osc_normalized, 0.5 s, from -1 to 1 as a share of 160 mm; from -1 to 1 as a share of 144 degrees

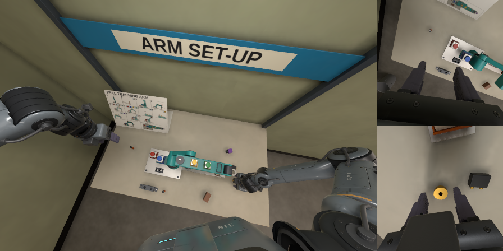R 116 -310 794, 0 0 -100, 93 -38 0, 52. L 420 300 1172, 0 0 -100, -15 -99 0, 55. Base. Camera 215 -11 1704, 36 -7 -93, -19 -98 0

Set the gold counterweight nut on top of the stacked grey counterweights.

[0.009, -0.003, -0.110, 0.000, 0.000, 0.004, -0.11, 0.000, 0.000, 0.000, 0.000, 0.000, 0.000, -0.18, 0.000, 0.000, 0.000]
